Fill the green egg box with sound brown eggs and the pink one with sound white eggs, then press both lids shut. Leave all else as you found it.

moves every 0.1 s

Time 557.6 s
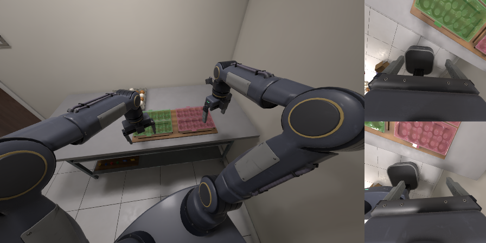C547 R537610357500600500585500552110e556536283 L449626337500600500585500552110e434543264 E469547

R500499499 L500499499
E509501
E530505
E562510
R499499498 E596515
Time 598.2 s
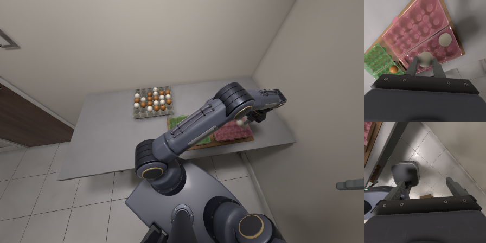C558 R630606250500600500583500444110e570532202 L590659349480597511585523453037e537573311 E535558

L545505481500509499500
L533509485500507499500
L520510491
L508507497
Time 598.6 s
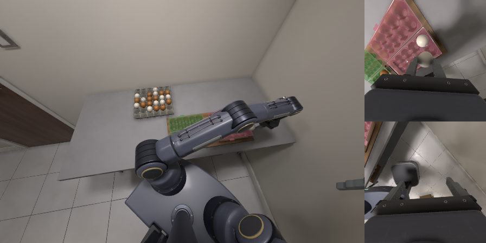C558 R630606250500600500583500444110e570532202 L605663343481597513580523445037e544588308 E535558

hold
L499499500
L499499499500501500500
L499499499
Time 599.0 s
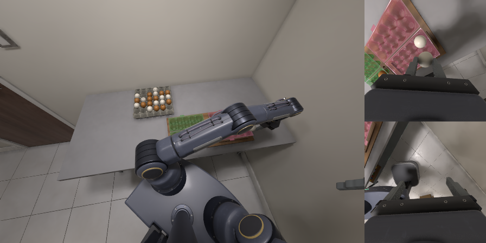C558 R630606250500600500583500444110e570532202 L606664343481597513580522444037e545589308 E535558

hold
L498500500
L498506501
L498513501
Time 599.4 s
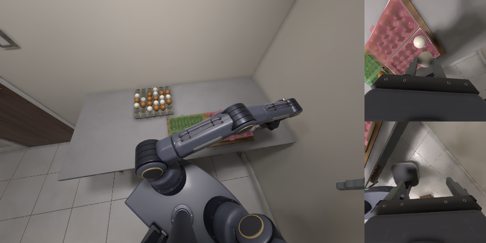C558 R630606250500600500583500444110e570532202 L606666343481597513580523444037e545590308 E535558

L498523501501500500500
L498529500
L497528500
L498520501500501499506
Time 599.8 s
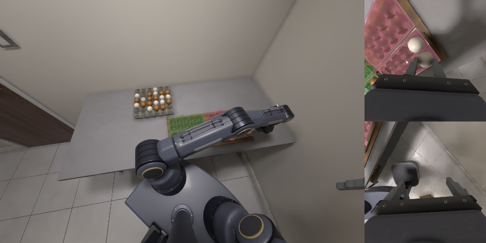C558 R630606250500600500583500444110e570532202 L605677344481597513580523444037e546595308 E535558

L498510500
hold
hold
L499499500
hold
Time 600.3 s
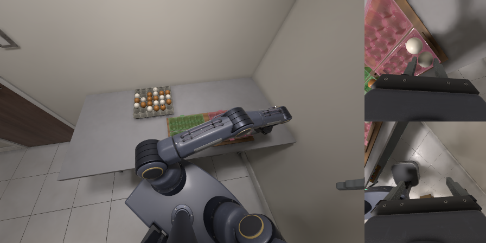C558 R630606250500600500583500444110e570532202 L605678344482597514579523444043e546596309 E535558

hold
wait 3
L497499500
hold
hold
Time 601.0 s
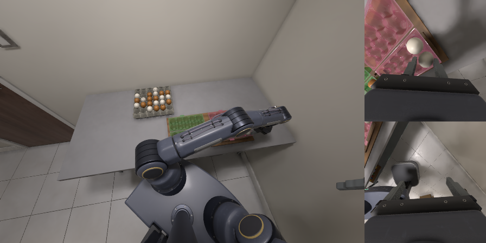C558 R630606250500600500583500444110e570532202 L605679344482597513579523444043e546596309 E535558

hold
L499489499
L496479500
L485469504500498499500
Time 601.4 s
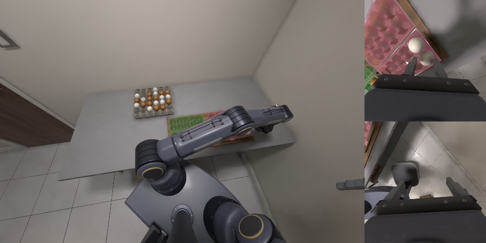C558 R630606250500600500583500444110e570532202 L605675344482597514579523444043e546593308 E535558

L470468508500496498500
L458476511499493496500
L451489512498491495500
L445497515498491495500
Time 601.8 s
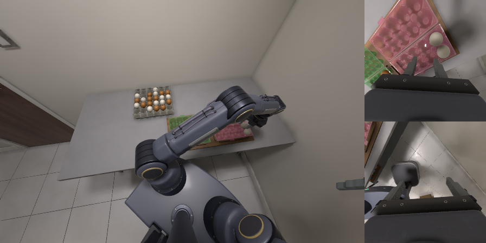C558 R630606250500600500583500444110e570532202 L590665348486598511585518451043e535571311 E535558

L443499515499492496500
L443499515499493496500
L443499515499493496500
L443500516499493497500
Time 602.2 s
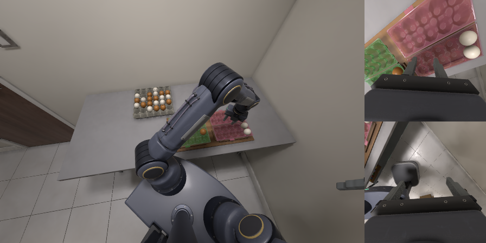C558 R630606250500600500583500444110e570532202 L567665354492599508591511460043e521557316 E535558

L442500516499493497500
L443499515499493496500
L442499515499493496500
L444499515499494496500
